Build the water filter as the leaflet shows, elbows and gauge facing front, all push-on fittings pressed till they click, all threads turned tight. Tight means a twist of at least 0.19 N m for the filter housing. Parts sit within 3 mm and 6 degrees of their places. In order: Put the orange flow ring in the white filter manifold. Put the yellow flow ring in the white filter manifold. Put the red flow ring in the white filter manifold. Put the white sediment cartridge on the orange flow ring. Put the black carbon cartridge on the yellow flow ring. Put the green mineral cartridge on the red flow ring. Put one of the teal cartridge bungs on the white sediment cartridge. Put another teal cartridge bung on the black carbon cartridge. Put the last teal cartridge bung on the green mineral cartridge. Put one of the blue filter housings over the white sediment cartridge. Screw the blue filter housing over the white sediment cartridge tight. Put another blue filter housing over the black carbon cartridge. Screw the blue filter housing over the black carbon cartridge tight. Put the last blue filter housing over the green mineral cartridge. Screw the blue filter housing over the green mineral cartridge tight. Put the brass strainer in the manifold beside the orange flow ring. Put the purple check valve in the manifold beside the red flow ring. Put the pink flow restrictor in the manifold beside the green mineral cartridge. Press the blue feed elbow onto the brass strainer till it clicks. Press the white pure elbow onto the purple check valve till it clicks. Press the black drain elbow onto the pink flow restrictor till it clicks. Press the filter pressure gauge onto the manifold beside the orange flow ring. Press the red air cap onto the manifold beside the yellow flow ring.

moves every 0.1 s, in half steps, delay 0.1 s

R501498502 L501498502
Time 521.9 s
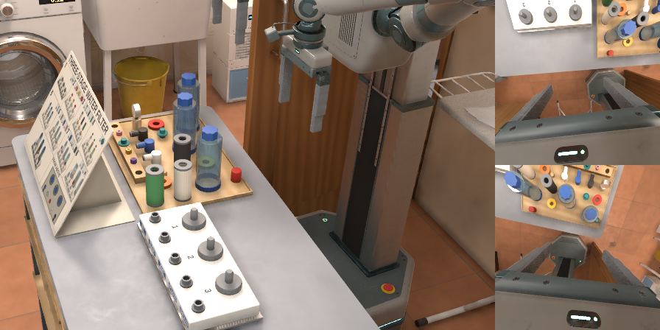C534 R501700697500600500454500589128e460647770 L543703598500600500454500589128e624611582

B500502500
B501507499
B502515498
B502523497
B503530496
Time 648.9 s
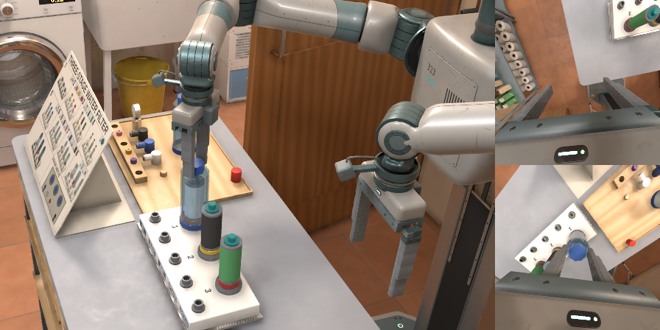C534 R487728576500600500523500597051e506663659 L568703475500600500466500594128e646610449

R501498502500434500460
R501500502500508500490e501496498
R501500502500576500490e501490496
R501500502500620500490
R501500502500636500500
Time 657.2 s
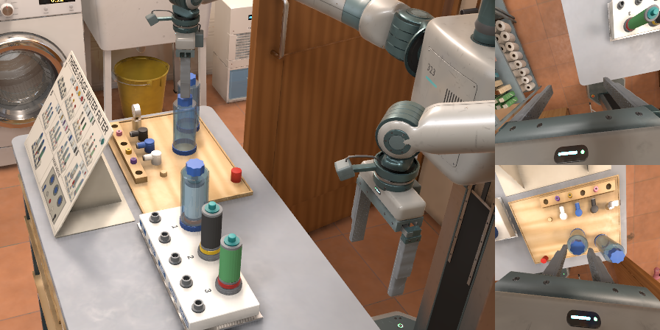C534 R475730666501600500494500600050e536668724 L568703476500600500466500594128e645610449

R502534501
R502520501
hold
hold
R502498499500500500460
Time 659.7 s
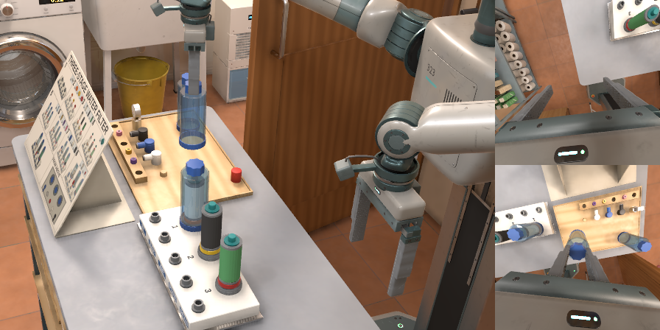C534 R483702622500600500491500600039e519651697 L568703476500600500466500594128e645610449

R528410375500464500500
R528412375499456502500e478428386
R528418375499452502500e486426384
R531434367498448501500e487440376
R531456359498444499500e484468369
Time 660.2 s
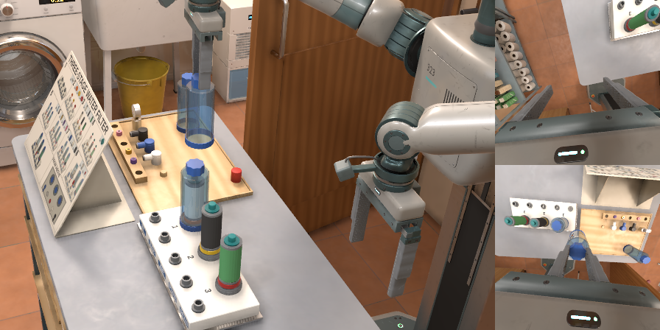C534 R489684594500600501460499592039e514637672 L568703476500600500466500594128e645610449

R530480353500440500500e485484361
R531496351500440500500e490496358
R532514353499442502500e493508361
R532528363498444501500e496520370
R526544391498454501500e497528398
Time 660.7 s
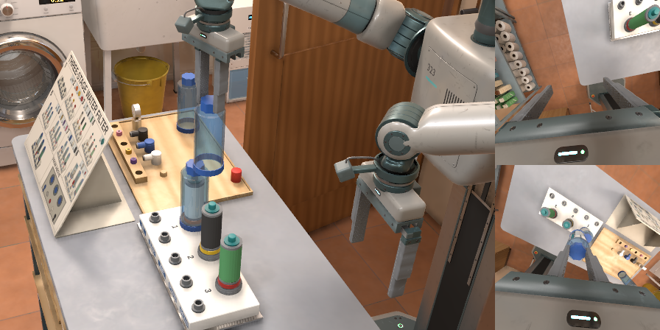C534 R495683564500600501427499568039e512635647 L568703475500600500466500594128e645610449

R519550424498468499500e497532427
R509538461498482499500
R504518487
hold
hold
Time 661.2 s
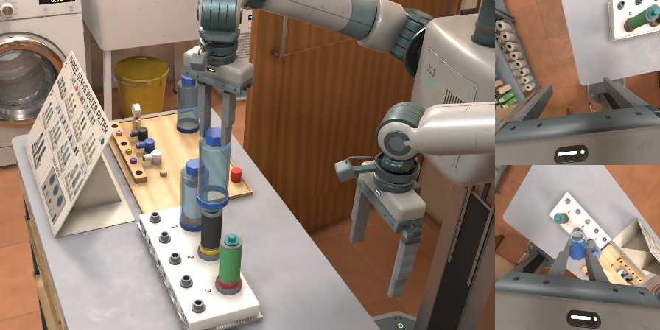C534 R498691550500600500415500552039e511640633 L568703476500600500466500594128e646610449

R503498503
hold
hold
R501498504
R500498506
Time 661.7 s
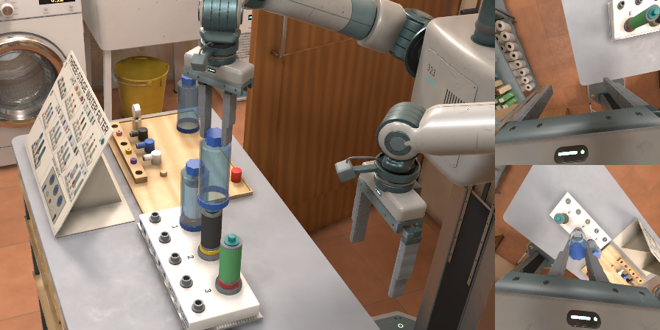C534 R498691550500600500415500553039e511640633 L568703475500600500466500594128e646610449

hold
hold
hold
R501504504
R500512506
R500532506
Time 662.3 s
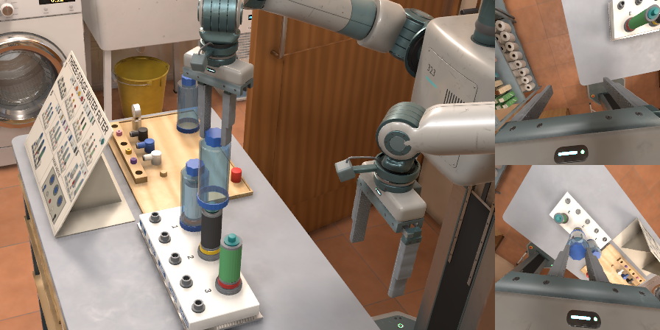C534 R498692550500600500415500553039e511640633 L568703475500600500466500594128e646610449

R500552506
R501576504
R501592504
R501602502
R503602503
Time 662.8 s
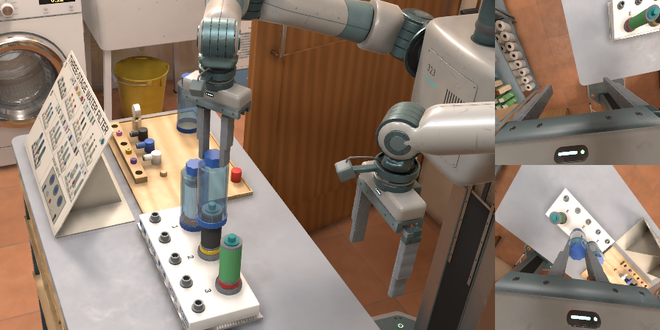C534 R497709551500600500415500553039e508650635 L568703475500600500466500594128e646610449

R503588503e491546502
R503570503
R501540504
R503518505
R501502502
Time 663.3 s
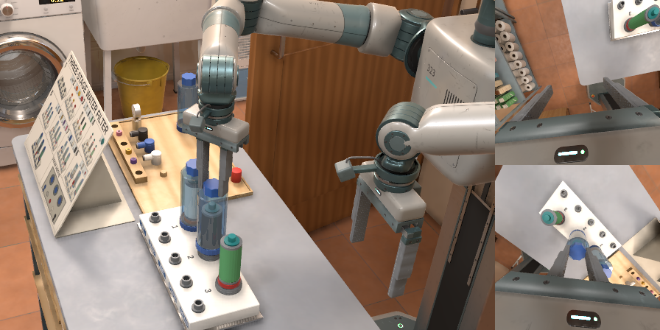C534 R497723551500600500415500553039e507657636 L568703475500600500466500594128e646610449

R501498502
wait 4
R501496504
hold
hold
R501496502
hold
hold
R504500501
R504504501
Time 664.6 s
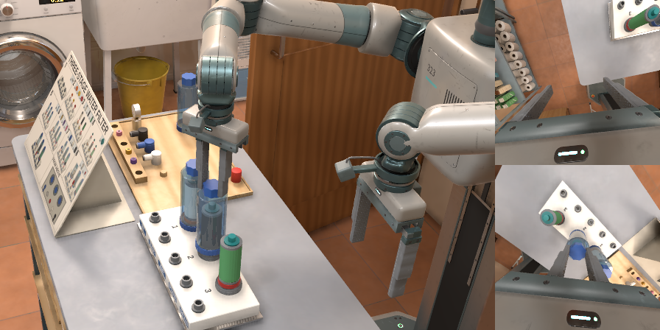C534 R497723551500600500415500553039e507657636 L568703475500600500466500594128e646610449

R504510501
R501510502
R501508502
hold
hold
R503502503500546500500
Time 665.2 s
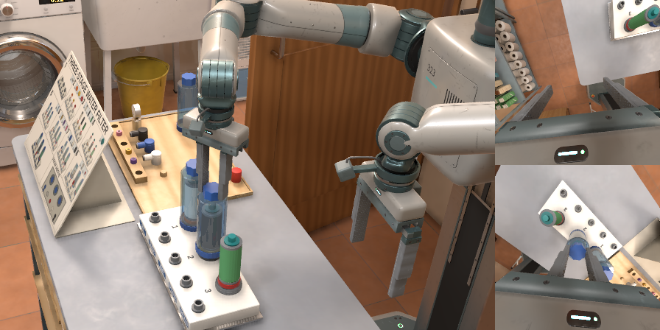C534 R497725551500600500415500553039e507658635 L568703475500600500466500594128e646610449

R503502503500594500500
R503502503499628502500
R503502505499636502500
R503502505500638500500e502488494
R503502505500638500500
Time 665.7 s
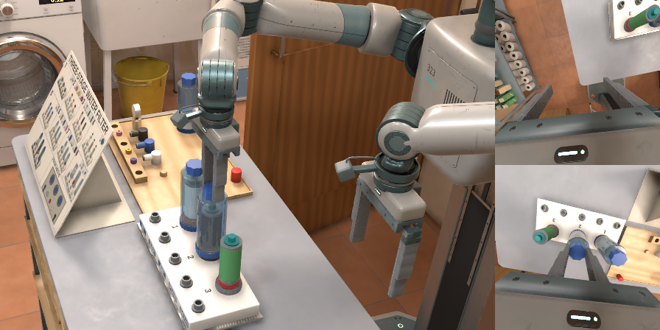C534 R497725551500600500474500596039e507656635 L568703475500600500466500594128e646610449

R503502505499640502500
R503502505500638500500
R503502505500638500500
R503502505500638500500e504484495
R503502505500638500500
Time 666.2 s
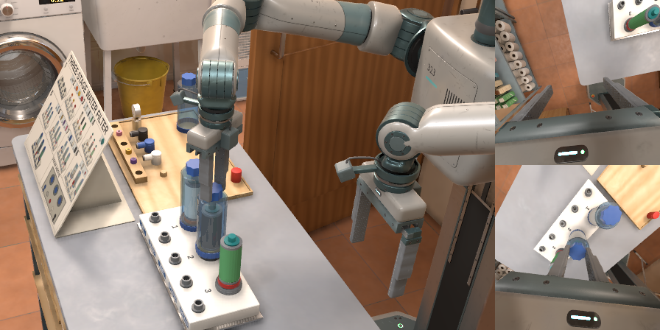C534 R497725550500600500571500570039e507653635 L568703475500600500466500594128e646610449

R503502505500638500500
R503502505500638500500
R503502505500640500500
R503502505500640500500
R503502505500638500500e506480493
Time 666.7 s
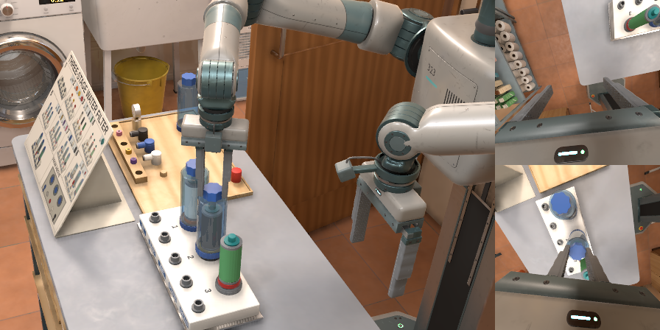C534 R497725550500600500596500473039e508649635 L568703475500600500466500594128e646610449

R503502505500638500500
R503502505500638500500
R505502505500638500500
R505502505500638500500
R505502505500638500500
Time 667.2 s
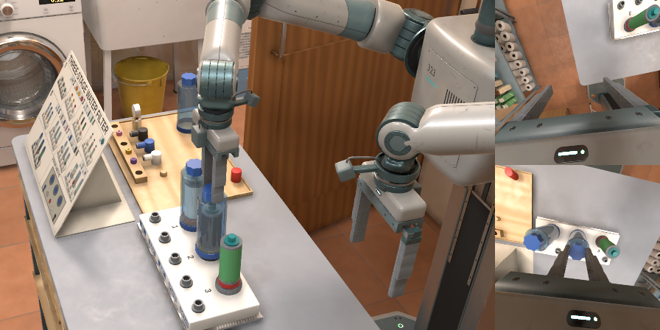C534 R497726550500600500524500403039e510644634 L568703475500600500466500594128e646610449

R505502505500638500500e510474488
R505502505500638500500
R505502504500638500500
R503502503500638500500
R503502503500630500500
